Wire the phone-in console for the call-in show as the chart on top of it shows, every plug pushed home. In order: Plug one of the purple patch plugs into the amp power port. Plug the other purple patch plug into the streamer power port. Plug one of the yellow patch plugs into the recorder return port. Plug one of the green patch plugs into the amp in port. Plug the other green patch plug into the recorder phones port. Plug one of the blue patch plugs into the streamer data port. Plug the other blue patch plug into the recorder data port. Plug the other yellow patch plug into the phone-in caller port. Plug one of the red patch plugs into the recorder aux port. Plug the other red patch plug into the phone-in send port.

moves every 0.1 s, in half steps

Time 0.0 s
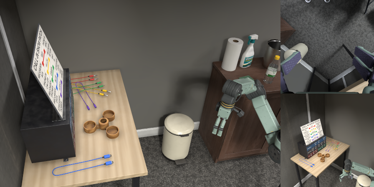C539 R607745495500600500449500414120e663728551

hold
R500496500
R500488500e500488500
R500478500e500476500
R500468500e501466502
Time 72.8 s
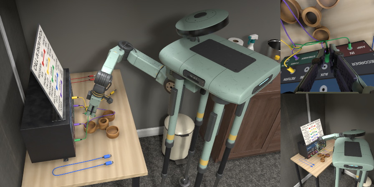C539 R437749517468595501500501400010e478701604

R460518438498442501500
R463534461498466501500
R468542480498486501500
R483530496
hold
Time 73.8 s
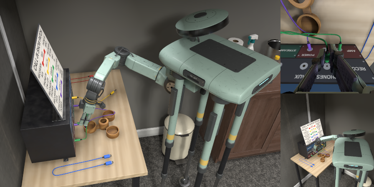C539 R428756509468595493521500402010e474708600

R481498495
R486500497
R488500498
R488500496
R486500497
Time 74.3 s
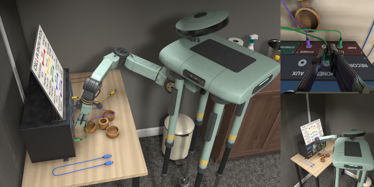C539 R425756508469595494521500402010e473708598

R484500498
R483500496
R481500497
R477500496
R477500496
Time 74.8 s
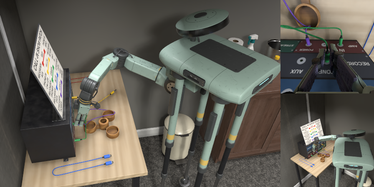C539 R422756508470595494521501402011e472708596

R481500495
hold
R488500498
R496500500
R499500498
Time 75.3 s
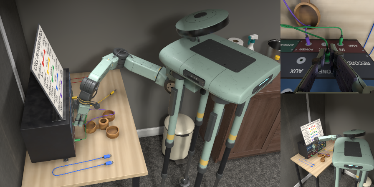C539 R422756508469595494521500402010e472708596

R502500499
hold
R502498499
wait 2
R502498499500500500518
hold
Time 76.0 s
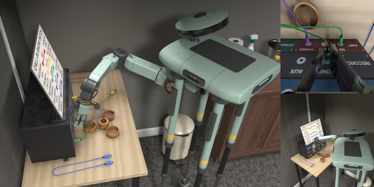C539 R422756508469595494521500402013e472708596

hold
hold
hold
hold
R507490501
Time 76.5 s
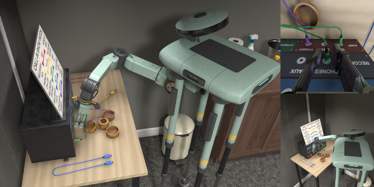C539 R422756508469595494521500402029e472708596

R519474503500502500500
R529464502500516500500
R532470494500536500500
R528482484499554498500e494476457
R526496479500570496500
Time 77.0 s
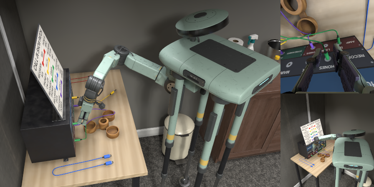C539 R429749506469595503491500400029e473702593

R522504474500580496500
R519508473499582498500
R519508473499582498500
R520508475499582498500
R521508472497582499500
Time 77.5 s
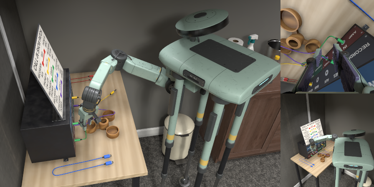C539 R435751499481596522425500434029e470699574

R521510472497582499500
R521510472496582500500
R522510470496582500500
R528512463496582500500
R532514455496582500500
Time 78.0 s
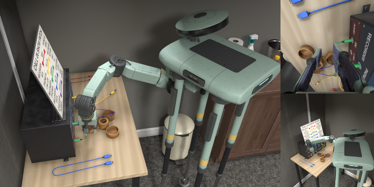C539 R441753492499597526400500497029e469700561

R534514450494580500500
R539516441493582503500
R542520438493582505500
R543520435495582504500
R542520438495582504500
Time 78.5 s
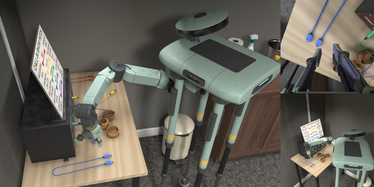C539 R452758475514598515430499571029e470703553

R539518441493576505500
R535514447495566504500
R527510459497550503500
R517508474497534503500
R508504488499516503500
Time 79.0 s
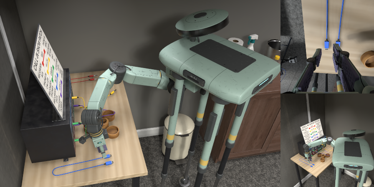C539 R460762464515599505471500596029e470703549

R501500497500504500500
hold
hold
R501526502
R503556501
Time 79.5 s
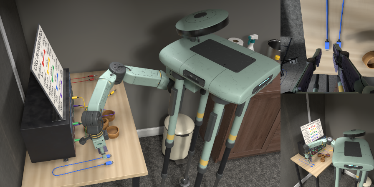C539 R460765464515599505471500596029e470704549

R503578501
R503582501
R503568501
R500544500
R500522500
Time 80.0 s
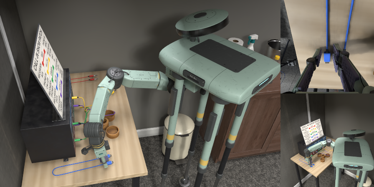C539 R460782464515599505471500596029e468712549

hold
hold
hold
R500506500499498498471
hold
hold
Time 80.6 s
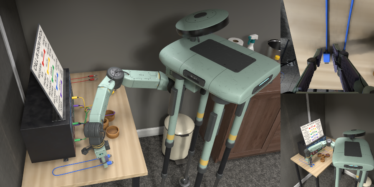C539 R460782464515599505470499595026e468712549

hold
hold
hold
hold
hold
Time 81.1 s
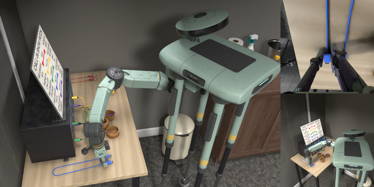C539 R460782464515599505470499595016e468712549

hold
hold
R499482496
R497456499500496500500
R498436512500480500500
R505432528500458500500
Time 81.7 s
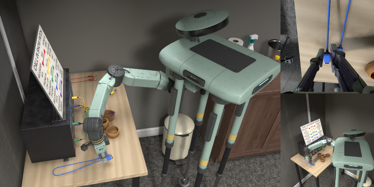C539 R460772465514599506460500592016e469708550

R513438542500438500500
R518448551500426500500
R522454556502420499500
R522456556502420499500
R522456556502420499500
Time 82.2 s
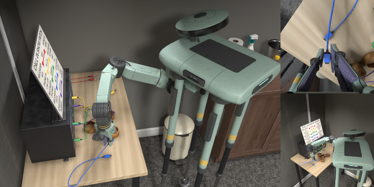C539 R465759479506599513411500545016e469701560

R520458556504420499500
R521456558504418499500
R522456556501418497500e503494551
R522458556501420497500e503500551
R522458556502418499500
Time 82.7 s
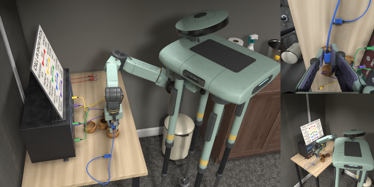C539 R471747494495599515404500473016e470698573

R520458556502420499500
R518460562502418499500e516486567
R504472576502424499500e523488585
R490484594502428499500e527506606
R472502604501442497500e538512618
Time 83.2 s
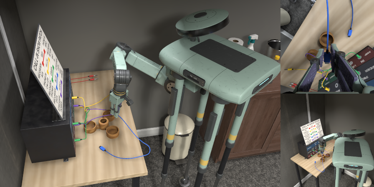C539 R472740515486599508445499417016e475697595

R459516607501456497500e549516616
R454524607502466499500e560512612
R452528605502470499500e558524602
R450528606500472500500e565520593
R452528605500472500500e568522585
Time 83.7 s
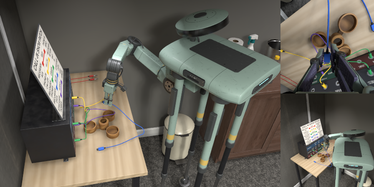C539 R459746543485599504473500404016e490703624

R450526608501470502500
R452526605501470502500
R449528604503470501500
R446530601503470501500
R433532591502472499500
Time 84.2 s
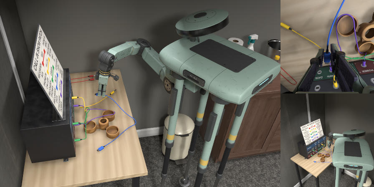C539 R445754571484599500500500400016e505715641

R420534579500474500500
R408538556501476502500
R399540538501480502500
R401546522503484501500
R409552510501488504500
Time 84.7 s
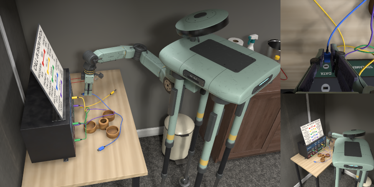C539 R420765583486599497519500402016e501723639

R434554501501492504500
R457548495
R478530494
hold
hold
